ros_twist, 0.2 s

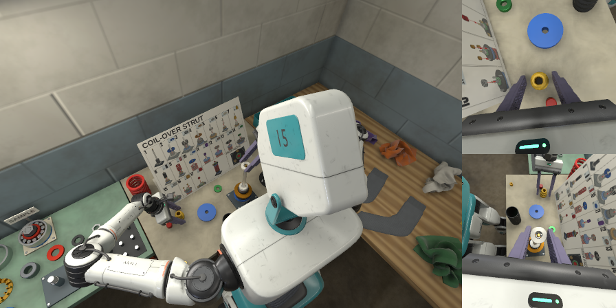R 376 -92 1066, 7 57 -82, 99 -12 0, 38. L 428 216 804, -4 -42 -91, -100 10 0, 62. Base. Camera -60 246 1856, 52 -31 -80, -50 -87 2

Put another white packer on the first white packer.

right_twist: {linear: {x: -0.001, y: -0.003, z: -0.080}, angular: {x: 0.00, y: 0.00, z: 0.00}}
right_gripper: {position: 0.030}
left_twist: {linear: {x: 0.001, y: 0.000, z: -0.018}, angular: {x: 0.00, y: 0.00, z: 0.00}}
left_gripper: {position: 0.062}
cmd_vel: {linear: {x: 0.000, y: 0.000}, angular: {z: 0.00}}
